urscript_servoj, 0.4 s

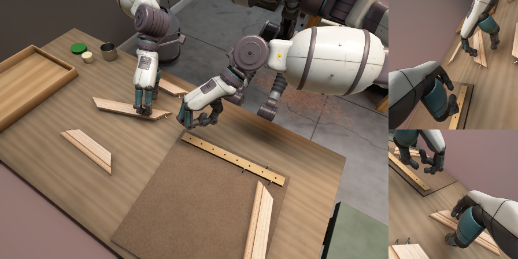R joints 138 65 -104 122 61 -52 49, 724 -224 36, 11 3 -99, 94 32 12, 53, tips 21 22 153, 30 95 155, 6 95 154. L joints 142 35 -104 114 62 -58 47, 747 -17 78, 20 13 -97, -77 64 -7, 3, tips 24 -41 133, 27 -76 135, 8 -54 93. Torso joints 292. Base. Camera 1097 162 640, -49 -28 -83, -53 85 3
servoj([2.4115, 1.1412, -1.8236, 2.1268, 1.0657, -0.9098, 0.8614]) # right
rq_move(142) # right
set_thumb([0.021, 0.022, 0.153]) # right
set_index([0.030, 0.095, 0.155]) # right
set_middle([0.006, 0.095, 0.154]) # right
servoj([2.4864, 0.6158, -1.8102, 1.9865, 1.0892, -1.0118, 0.8170]) # left
rq_move(248) # left
set_thumb([0.024, -0.041, 0.133]) # left
set_index([0.027, -0.076, 0.135]) # left
set_middle([0.008, -0.054, 0.093]) # left
set_torso([0.292])
set_base([0.000, 0.000, 0.0000])

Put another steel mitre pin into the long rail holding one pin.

servoj([2.3945, 1.1121, -1.8503, 2.0888, 1.1177, -0.9304, 0.8271]) # right
rq_move(143) # right
set_index([0.029, 0.091, 0.155]) # right
set_middle([0.007, 0.097, 0.157]) # right
servoj([2.5122, 0.8280, -1.8927, 2.1012, 0.8752, -0.8429, 0.4979]) # left
set_thumb([0.023, -0.040, 0.133]) # left
set_middle([0.008, -0.054, 0.092]) # left
set_base([0.000, 0.000, -0.0001])
